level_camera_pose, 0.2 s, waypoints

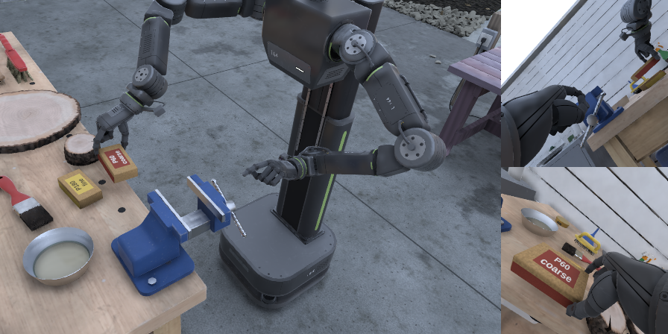R -300 667 836, -14 97 -21, -77 -24 -58, 39, tips 13 4 105, 14 73 105, 5 38 53, -8 34 48, -18 35 43. L 79 701 771, -69 50 -52, 40 86 31, 0, tips 28 -66 79, 24 -92 102, 4 -34 54, -8 -32 49, -18 -31 46. Camera 1630, 6 64 77, 100 -10 0
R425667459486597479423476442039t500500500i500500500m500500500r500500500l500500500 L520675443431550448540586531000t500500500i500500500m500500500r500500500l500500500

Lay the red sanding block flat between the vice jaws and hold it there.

R441651445490596474422476443024t503535493i502467494r500501499l500500501 L520675443432551447540586531000t499499500m500500501l500500501
